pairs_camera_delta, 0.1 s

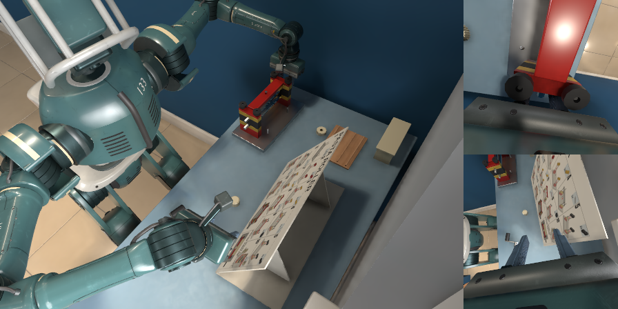R -21 154 728, 33 8 94, 84 43 -33, 50. L 189 -242 1267, 1 66 75, -78 -46 42, 30. Base. Camera 950, -7 -60 -80

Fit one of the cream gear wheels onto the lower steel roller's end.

R: position x=+0 y=+1 z=+0 rotation rx=+0.0 ry=+0.1 rz=+0.0 | L: position x=-2 y=+1 z=-1 rotation rx=-0.5 ry=-1.1 rz=-0.6 grip=-10
